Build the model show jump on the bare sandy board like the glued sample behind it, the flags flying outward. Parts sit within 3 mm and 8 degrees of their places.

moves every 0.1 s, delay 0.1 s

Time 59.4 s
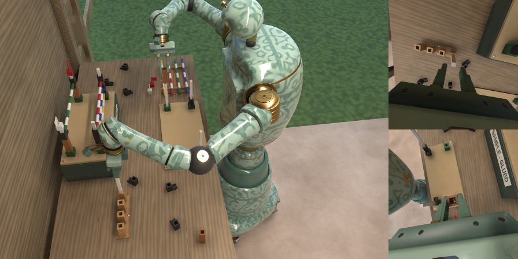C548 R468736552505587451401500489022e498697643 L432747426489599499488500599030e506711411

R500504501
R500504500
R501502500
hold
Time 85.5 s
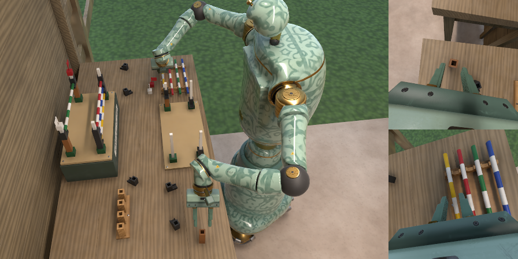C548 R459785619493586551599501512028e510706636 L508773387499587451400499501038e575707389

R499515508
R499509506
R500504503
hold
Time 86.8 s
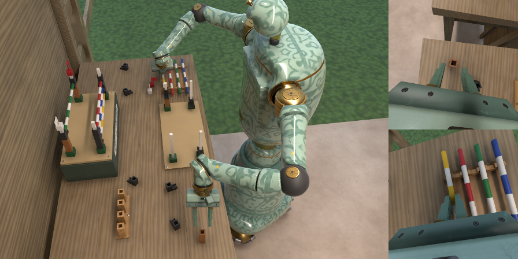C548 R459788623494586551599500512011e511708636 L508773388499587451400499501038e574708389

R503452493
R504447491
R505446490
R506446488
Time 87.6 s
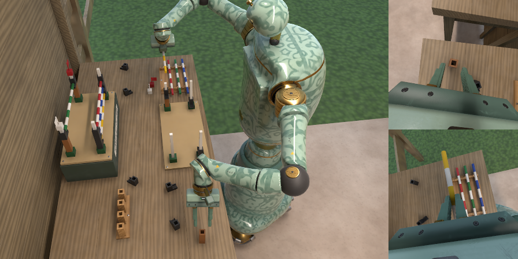C548 R464743610493586550599501512011e515684637 L508773388499587451400499501038e574708389

R517462464e495472480
R519469458e492476476
R521477454
R523485452
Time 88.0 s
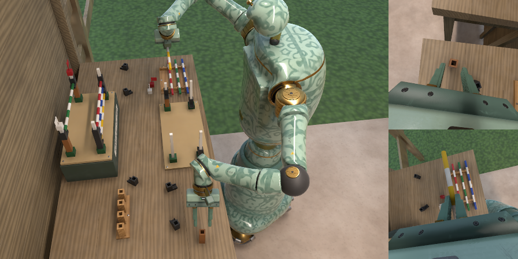C548 R472729593493586550599501512011e512673627 L508773387499587451400499501038e574707389

R524491451
R524496449
R523499449
R524501449
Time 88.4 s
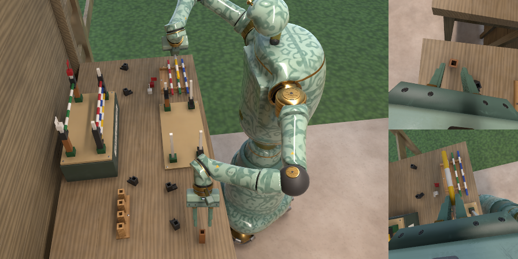C548 R481726571493586550599502512011e505670612 L508773388499587451400499501038e574707389

R525503449e488499456
R524506449e490500454
R523509449e490507453
R523513451e490515454
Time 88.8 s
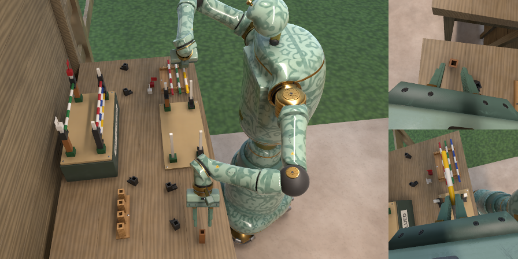C548 R490728552493586550599501512011e501670598 L508773387499587451400499501038e574708389

R523519453
R520528458
R517537463
R513545473
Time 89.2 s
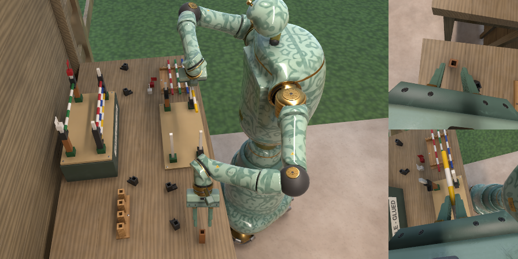C548 R499740531493586550599501512011e497681574 L508773387499587451400499501038e575708389

R508550483
R504552492
R502548498
R501537500
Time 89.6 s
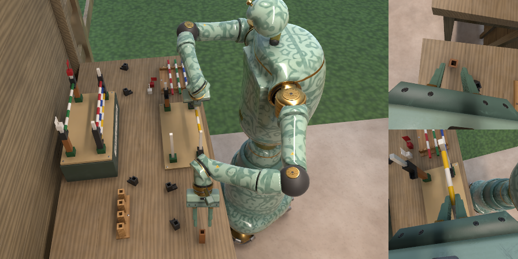C548 R501759526493586550599501512011e495694568 L508773387499587451400499501038e575708389

R501525500
R501512500
hold
hold
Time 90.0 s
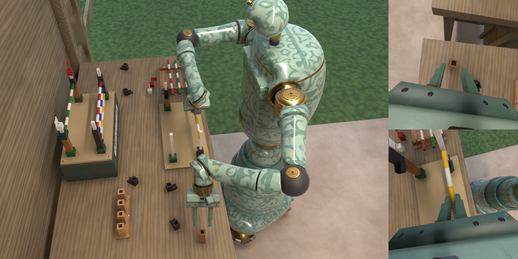C548 R502769526493586550599501512011e495702568 L508773387499587451400499501038e575708389

hold
R500509500
R500517500
R500519501
R500517501
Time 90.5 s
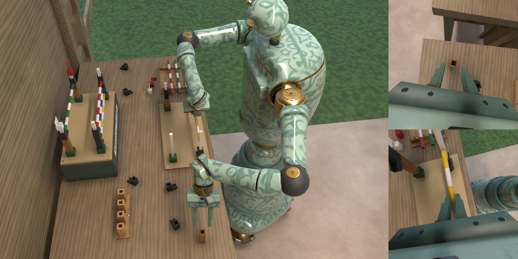C548 R501774526493586550599501512011e495706567 L508773387499587451400499501038e575708389

R501511500
R501506500
R500504500
R500504500
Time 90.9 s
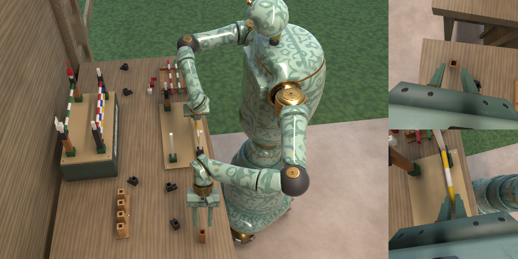C548 R501778526493586550599501512011e495709567 L508773387499587451400499501038e575708389

hold
hold
hold
R501508501 L501505497
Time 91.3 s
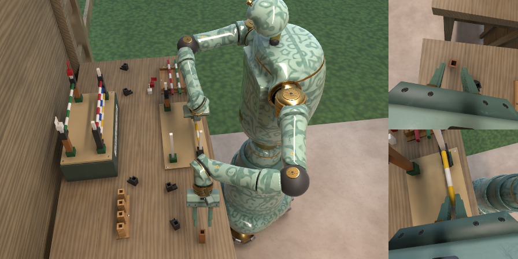C548 R501779526493586550599501512011e495710567 L508773387499587451400499501038e575708389

R501516501500501500500 L500511494
R501516500 L500516491
R500512500 L500517490499501500500
R500507500 L500515491
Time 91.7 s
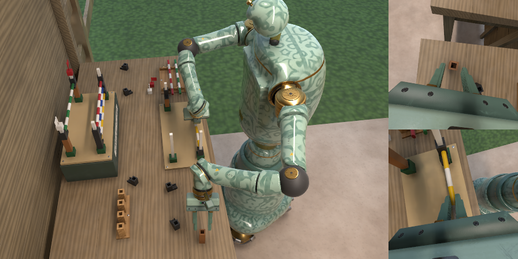C548 R502784526493586550599501511011e496713567 L508777385499587451400500501038e574709389

L500510494
L500505497
hold
hold
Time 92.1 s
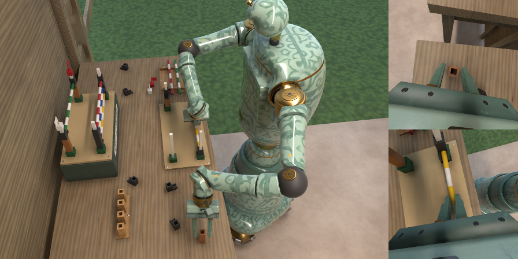C548 R502786526493586550599501511011e496715566 L508782382499587450400500502038e574710390

R501500501500500500517 L501499501500500501475
hold
hold
R500499500
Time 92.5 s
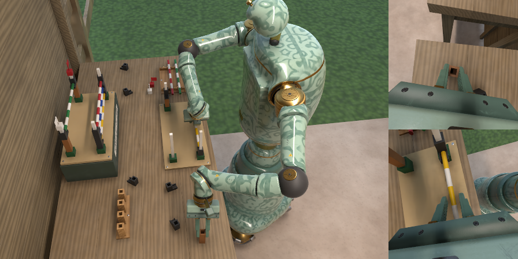C548 R502786526493586550599501511028e496715567 L508782382498587450400499502021e574710390

R500498499 L500498500
R501490495 L500489501500500500492
R500480492500499500510 L499479503
R490468496500498500500 L497468512500499500500
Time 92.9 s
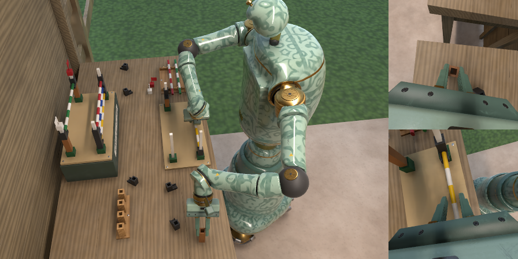C548 R502782524493586550599501512032e496712565 L508778383498587450400499502021e575709389

R480459503501497500500 L494459523500498499500
R472457511501494500500 L491456530500498499500e485489502
R468459518502491500500 L490458532e479486504
R466463524502489501500 L489461535500498500500
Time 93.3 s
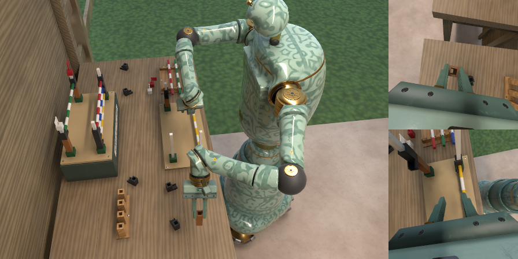C548 R490764529489586550598501521038e495696570 L505760394499587450400499500021e570704390

R466468529502489501500 L488463537500498500500
R465473534502489501500 L487465541500498500500
R466479539503489501500 L486469544500498499500
R467484542503489501500 L486473546500498499500
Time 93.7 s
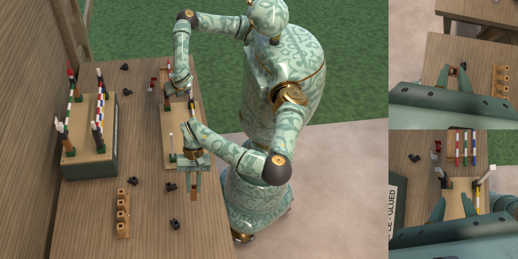C548 R475752543479584550593501537038e495684584 L499745411501587450400499497021e557696395

R468488544502489501500e504490542 L485476547500498500500
R470492546502489501500 L485481548500498500500e464467528
R472496547502489502500 L485485549500498500500e466466532
R472499548502489502500 L485488550500498500500e466473536
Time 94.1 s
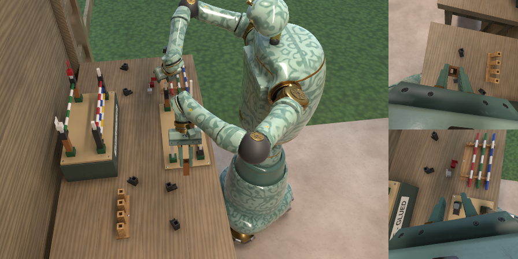C548 R462748563470582549585501552038e498680602 L493737432503586449400500494021e541682407

R472500547502489502500 L485492551501498500500e467481538
R471503547502489502500 L484495551501498500500e468487540
R472504546502489502500 L484495551501498501500e471490541
R472507545502489502500 L484496551e474493542
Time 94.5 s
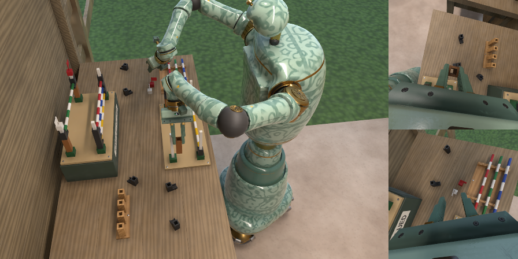C548 R450750584460580545575500566038e503682619 L486734454505586450400500490021e527676425

R471510544502489502500 L484497551500499500500e476495545
R470513544502489502500 L485498548500498500500
R470515543501489502500 L487498543
R471518541501489502500 L491499530
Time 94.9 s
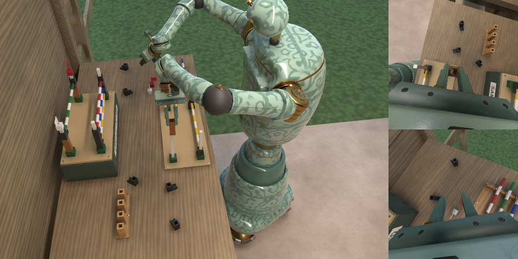C548 R437755604452578540563499577038e509688632 L480733475506586450401500488021e518673444

R470520539501489503500 L495500518
R470523538501489503500 L498501508
R471524536501489502500
R470526536501489502500e502519504
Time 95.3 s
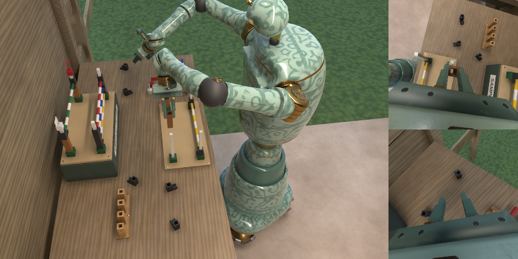C548 R426764619445576534551499586038e512695637 L478733480506586450401500488021e516674449

R471527535501490503500e499520500 L501499499500499500500
R472527532500491503500e495521495
R475526528500493502500 L500500500
R481520519
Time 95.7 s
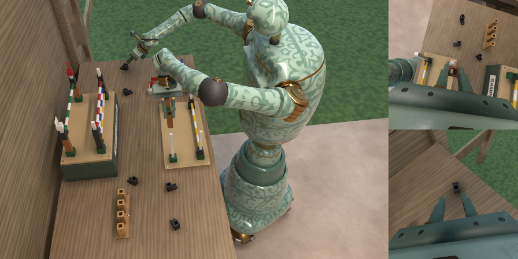C548 R414776634439574527538498592038e512704637 L478733480506586450401500487021e516674449

R488514510
R495507503 L501499499
R499502500
hold
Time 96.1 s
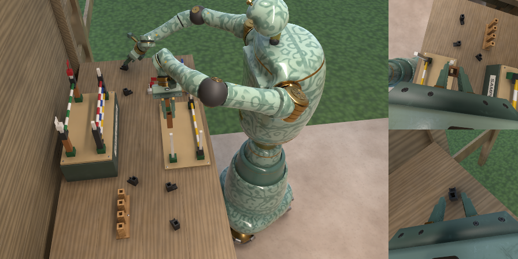C548 R409781639438574526537498593038e509710633 L478733480506586450401500487021e516674449

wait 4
L501500499
hold
hold
hold
L502501492
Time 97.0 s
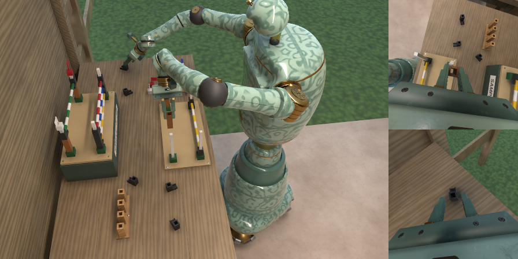C548 R409781638438574526537498593038e509710633 L478734480506586450401500487021e516674449

L503502483
L504505482
L503506487500501500500
L502505494
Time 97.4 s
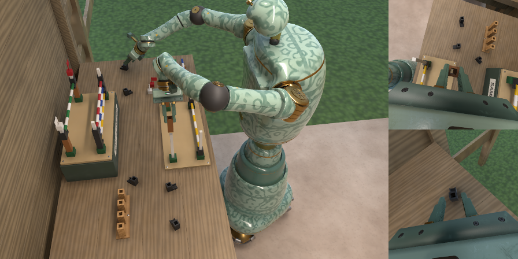C548 R409781638438574526537498593038e509710633 L479735474506587450401500488021e518675443

L501504498500500500500
L500504500
L500504500
hold
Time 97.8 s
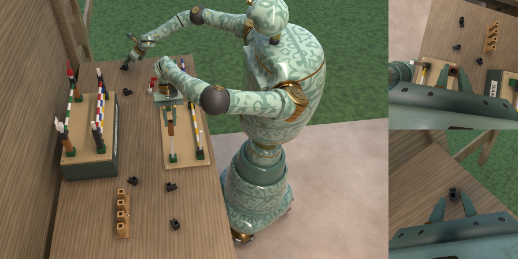C548 R409781638438574526537498593038e509710633 L479737473506587450401500488021e517676442

L501500500
hold
hold
L500509499
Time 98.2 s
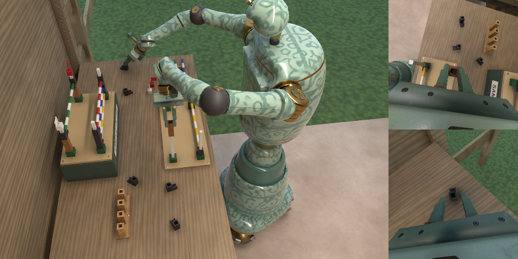C548 R409781638438574526537498593038e509710633 L479738473506587450401500488021e517677442

L500520499e495517497
L501531500e493525495
R500501500 L501539500
R497505501 L501544500
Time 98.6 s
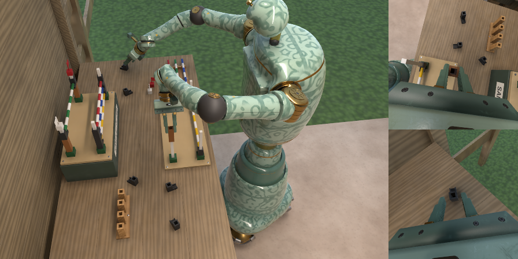C548 R409781638438574526537498593038e509710634 L479751473506587450401500488021e515686441

R494510501 L501544500
R492516502500499501500 L501540500
R491518502 L500536500
R492515502 L500526500
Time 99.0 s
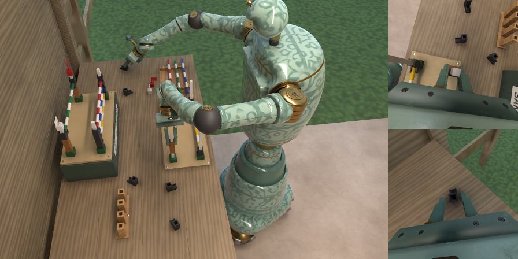C548 R406788639437574525536499593038e506716628 L479769473506587450401500488021e513699441

R495510502 L501516500
R498505501 L501507500
hold
hold
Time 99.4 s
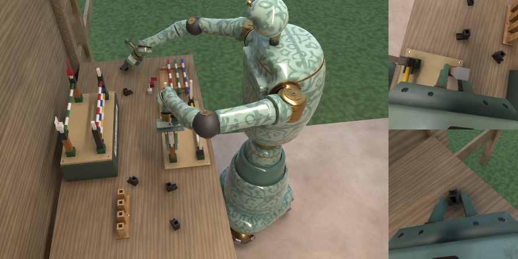C548 R404791640437574525536499593038e505719625 L479773473506587450401500488021e512702442

R501499500500500500476 L501500500500500500517
hold
hold
hold
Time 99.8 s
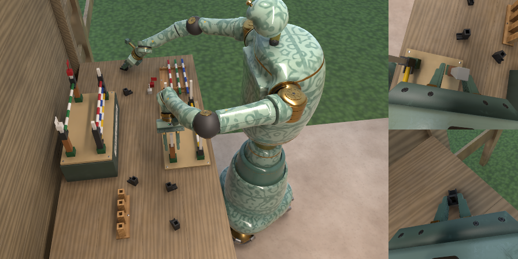C548 R404791640437574525536499593022e505719625 L479773473506587451401500488038e512702442

R500498500 L500498500
R501489500 L500490504
R503479498500499500490 L499481510
R512471491500495500500e512472523 L499469517
R522468483500489500500 L495462520e498476517
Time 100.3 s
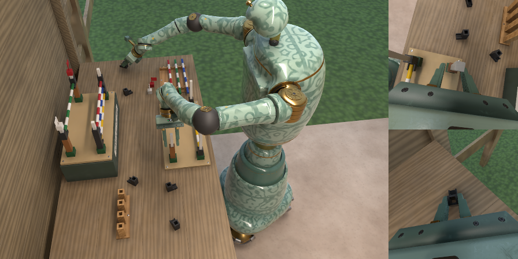C548 R406783638436573523533498594022e507712631 L479765477506587451401500488038e512696445

R526471481499485500500 L480471515502503500500e497492515
R524477480499482499500 L464487508504507500500
R522481480500481499500 L453499499505512501500
R522481479500481500500 L449506492506515501500
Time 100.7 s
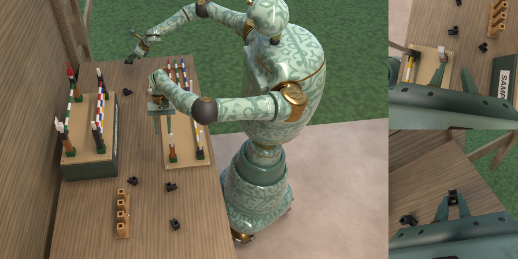C548 R416773630433574507509499600022e518704644 L465758481501589455400500498038e510698451

R525481479500481500500 L451507483507516500500
R525482479500481500500 L457507475507517500500
R525483479499481500500 L467513465507517501500
R526484479499481500500 L477521458507517500500
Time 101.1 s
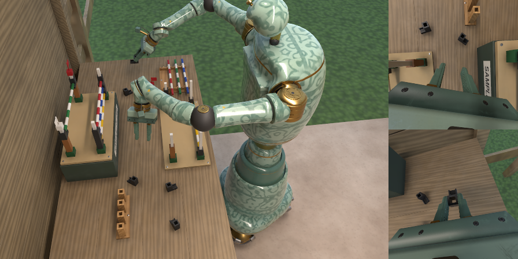C548 R427765621434574488481499598022e527701651 L446762472493593465402500522038e510708450

R527485478500481500500 L486526457507517499500
R528485478500480500500 L491530458506517499500
R528486478500480499500 L495531462505515499500
R528487478500481499500 L497530467505512499500
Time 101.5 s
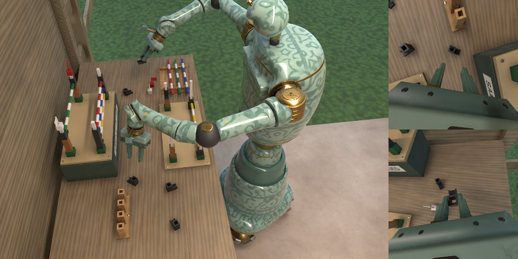C548 R437760613439574473458498591022e534700655 L442772457489596475409500542038e513714441

R528489479500481500500 L498524477503507500500
R529489478499480500500 L499517486
R529489478499481500500 L500508494
R530490479500481500500 L500503498
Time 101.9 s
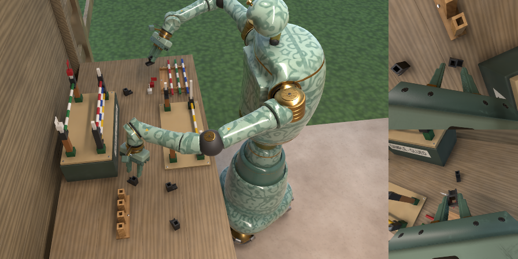C548 R450754602450574455432499573022e541701659 L441781448487597480413499550038e516721437

R530490479500480499500
R530491478500481499500 L500499500500501500500
R530491478500481500500
R531492479500481500500 L501499500500500500500
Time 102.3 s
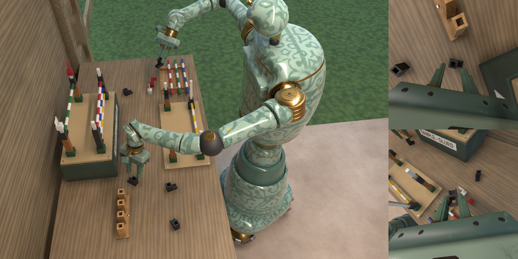C548 R463751592465575444414499552022e544701660 L440781448487597480414499551038e516721437

R531492479499481499500
R531491479499481499500e500496501
R530492480500481500500e498495500
R531492480500480500500e497496500
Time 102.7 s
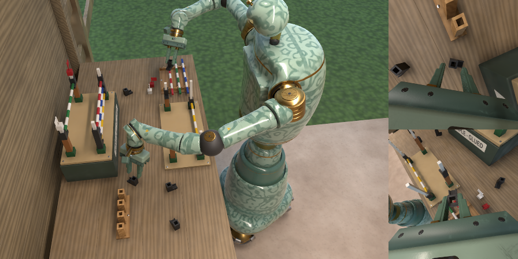C548 R474747585480575437404499529022e545701660 L440781448487597480414499550038e516720437

R531492480500481500500e495497498
R530492480500481500500
R532492480500482499500
R532492480500485499500
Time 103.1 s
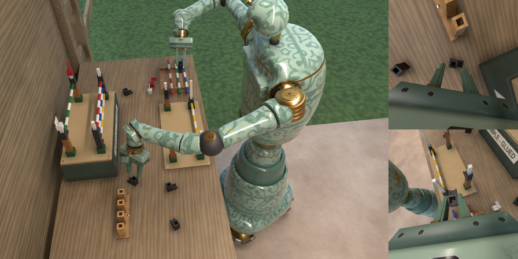C548 R489744575501575434400499498022e543699659 L440781448487597480414499550038e516720437

R525494484500490500500
R516497490499495500500
R509499495
hold
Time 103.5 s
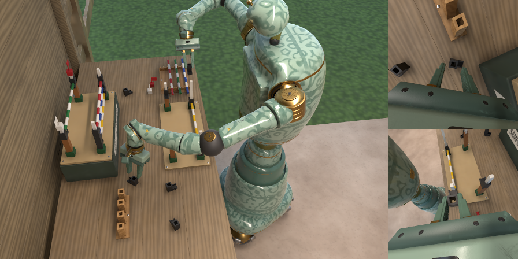C548 R497742569507575434401499488022e542698659 L440781448487597480414499550038e516720437

hold
hold
hold
R501500492
R502501483
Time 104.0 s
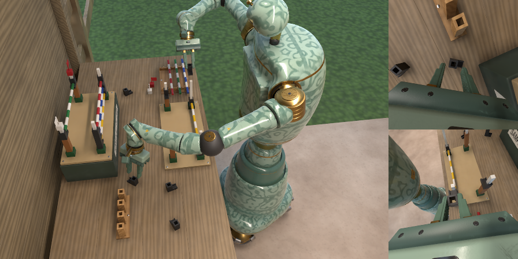C548 R497743568507575434401499488022e541698659 L441781448487597480414499550038e516720437

R503501475501500500500
R504502471e477490488
R503504477e481492489
R502505486e488497493
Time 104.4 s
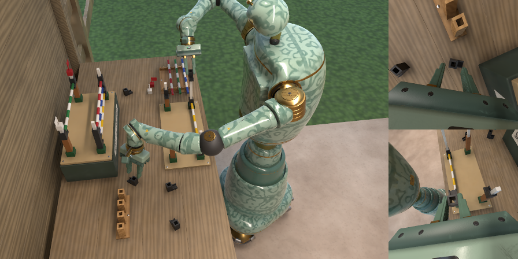C548 R498744557508575435401500488022e532695654 L440781448487597480414499550038e516720437

R501505494e494501497
R501504499e497501499 L500499500
R501504500
R501504500
